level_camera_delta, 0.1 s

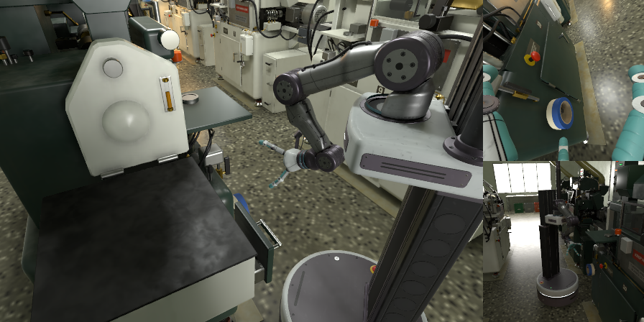R 101 565 822, -64 46 62, 56 83 -4, 119, tips 0 -87 111, 75 44 111, -75 44 111. Camera 1287, -1 57 82, 100 2 0

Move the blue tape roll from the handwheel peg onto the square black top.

R500519500500500500500t500500500i500500500m500500500
